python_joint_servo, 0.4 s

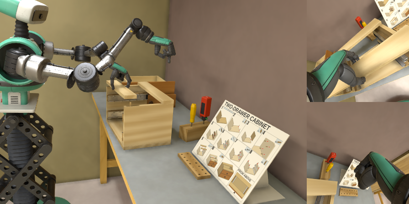R joints 80 28 -39 80 24 -88 37, 675 -233 431, 32 -8 -94, 92 -23 33, 0, tips 21 44 81, 18 48 125, 6 44 74, -10 40 66, -22 39 60. L joints 85 13 -75 99 47 -100 80, 479 -63 264, -1 1 -100, -100 -6 1, 55, tips 16 -12 124, 24 -82 125, 6 -82 126, -10 -43 56, -22 -42 51. Torso joints 320. Base. Camera 203 -1506 646, 29 91 -30, 96 -29 5
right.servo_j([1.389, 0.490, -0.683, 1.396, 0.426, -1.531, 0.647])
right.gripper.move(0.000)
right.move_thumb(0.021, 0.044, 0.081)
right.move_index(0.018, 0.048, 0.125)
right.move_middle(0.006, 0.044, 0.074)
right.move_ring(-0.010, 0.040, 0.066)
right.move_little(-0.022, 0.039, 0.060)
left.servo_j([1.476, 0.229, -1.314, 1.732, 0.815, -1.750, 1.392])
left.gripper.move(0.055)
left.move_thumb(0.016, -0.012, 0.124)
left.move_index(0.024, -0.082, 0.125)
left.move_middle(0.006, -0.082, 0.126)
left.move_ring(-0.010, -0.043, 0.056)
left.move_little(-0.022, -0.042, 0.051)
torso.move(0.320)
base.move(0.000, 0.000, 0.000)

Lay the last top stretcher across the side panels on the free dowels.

right.servo_j([1.389, 0.489, -0.684, 1.398, 0.425, -1.532, 0.649])
right.move_thumb(0.022, 0.044, 0.081)
right.move_index(0.017, 0.048, 0.124)
right.move_middle(0.007, 0.044, 0.074)
left.servo_j([1.482, 0.219, -1.330, 1.725, 0.809, -1.769, 1.383])
left.gripper.move(0.040)
left.move_thumb(0.015, -0.033, 0.121)
left.move_index(0.023, -0.072, 0.124)
left.move_middle(0.006, -0.072, 0.123)
